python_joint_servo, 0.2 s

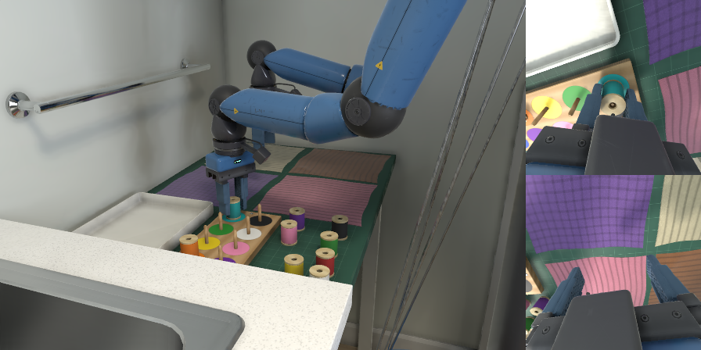R joints 1 9 98 0 -106 -1, 487 -226 112, 0 0 -100, 0 -100 0, 94. L joints -25 16 75 0 -91 -9, 492 20 43, 0 0 -100, -57 -82 0, 34. Torso joints 751. Base. Camera 180 846 437, 26 -90 -35, -96 -27 -3
right.servo_j([0.026, 0.153, 1.702, 0.000, -1.855, -0.026])
right.gripper.move(0.094)
left.servo_j([-0.443, 0.283, 1.308, 0.000, -1.589, -0.163])
left.gripper.move(0.034)
torso.move(0.751)
base.move(0.000, 0.000, 0.000)

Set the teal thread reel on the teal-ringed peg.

left.servo_j([-0.444, 0.282, 1.306, -0.001, -1.587, -0.162])
left.gripper.move(0.047)
